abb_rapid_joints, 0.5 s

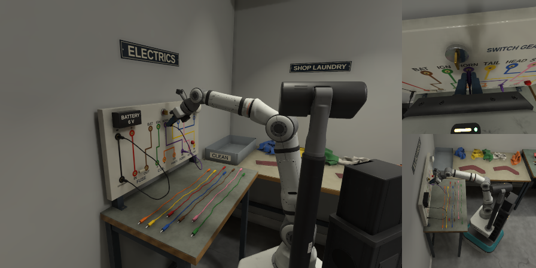R joints -34 8 72 4 49 -6, 572 360 309, 61 48 -63, 62 -79 1, 11. Torso joints 231. Base. Camera -420 597 492, 90 -37 -23, -38 -93 0
MoveAbsJ [-34.0,8.2,72.4,4.1,48.6,-5.6], vmax, fine, tool0;
g_MoveTo 10.5;
Set_torso [231.3];
Set_base [0.0,0.0,0.0];

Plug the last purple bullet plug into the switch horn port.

MoveAbsJ [-34.2,10.8,69.6,3.8,48.7,-5.4], vmax, fine, tool0;
g_MoveTo 0.5;
Set_base [-0.1,0.0,0.0];
